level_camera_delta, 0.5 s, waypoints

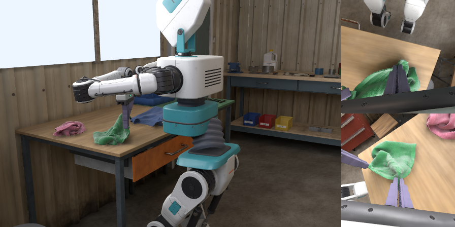R -235 402 1768, -22 86 -46, -39 36 85, 5. L -219 419 1603, 1 100 0, -17 0 -98, 3. Base. Camera 1303, 0 22 98, 100 0 0

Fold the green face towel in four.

R518467491511504499495 L488462475501535501497 B500500500
